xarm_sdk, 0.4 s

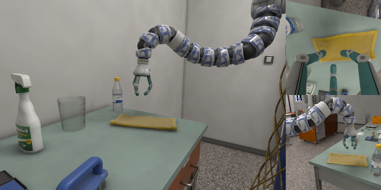R 838 -225 1000, 10 0 -100, -42 90 -4, 44, tips 0 -30 147, 26 15 146, -26 15 147. Camera 1005 624 1156, -21 -96 -19, -98 21 0
arm.set_servo_cartesian([837.8, -224.7, 1000.0, -177.5, 5.2, -154.7])
arm.set_gripper_position(265)
arm.move_thumb(0.0, -30.2, 146.8)
arm.move_index(25.9, 14.7, 146.3)
arm.move_middle(-26.4, 15.4, 146.5)

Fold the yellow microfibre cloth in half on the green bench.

finish()
